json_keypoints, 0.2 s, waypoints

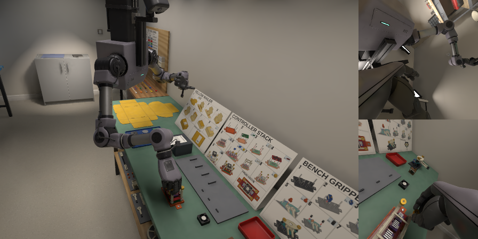R 507 -487 89, 0 1 -100, 75 -67 0, 7, tips 15 36 124, 22 59 125, 5 57 125, -12 41 57, -27 38 54. L 358 108 349, 74 -64 18, 65 65 -39, 96, tips 15 12 123, 26 -105 124, 5 -106 125, -16 -106 122, -40 -102 103. Base. Camera 694 -1106 727, -26 86 -44, 95 32 7
{"right": {"points": [506.3, -488.2, 208.8, 496.6, -478.3, 88.9, 516.4, -495.9, 88.8], "thumb": [15.5, 36.4, 123.8], "index": [21.5, 59.2, 125.0], "middle": [5.0, 56.6, 124.9], "ring": [-11.6, 40.8, 57.4], "little": [-27.2, 37.7, 53.6]}, "left": {"points": [268.8, 184.8, 326.7, 396.1, 145.3, 326.1, 320.2, 70.1, 371.2], "thumb": [15.1, 12.0, 123.1], "index": [25.9, -105.5, 124.4], "middle": [5.0, -106.2, 125.3], "ring": [-16.1, -106.3, 121.7], "little": [-39.7, -102.1, 103.2]}, "base": [0.0, 0.0, 0.000]}

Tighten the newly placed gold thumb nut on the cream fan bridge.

{"right": {"points": [508.3, -488.2, 209.9, 504.6, -478.9, 89.9, 511.4, -497.8, 89.9], "thumb": [16.0, 41.8, 122.3], "index": [21.5, 56.6, 124.0], "middle": [5.0, 54.0, 123.8], "ring": [-11.4, 40.7, 57.3], "little": [-27.0, 37.7, 53.6]}, "left": {"points": [269.4, 184.4, 326.9, 396.6, 144.9, 326.2, 320.6, 69.7, 371.4], "thumb": [15.0, 12.0, 123.1], "index": [25.9, -105.4, 124.4]}}
